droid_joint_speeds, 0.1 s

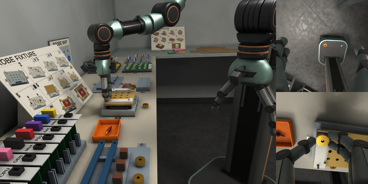R joints 42 3 43 2 -85 120, 624 -267 82, 0 0 -100, -53 -85 0, 23, tips 0 -21 144, 12 19 146, -12 19 146. L joints 13 -10 94 -10 -106 89, 484 182 114, 0 0 -100, 0 -100 0, 126, tips 0 75 145, 12 -74 147, -12 -74 147. Torso joints 880. Base. Camera 941 364 348, -56 -75 -35, -79 61 -5

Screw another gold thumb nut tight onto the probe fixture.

[-0.01, -0.01, 0.05, -0.01, -0.02, -2.19, 0.81, 0.000, 0.000, 0.000, 0.000, 0.013, 0.001, 0.000, 0.013, 0.001, 0.00, 0.00, 0.00, 0.00, 0.00, 0.00, 0.00, 0.000, 0.000, 0.000, 0.000, 0.000, 0.000, 0.000, 0.000, 0.000, 0.000, 0.000, 0.000, 0.00]
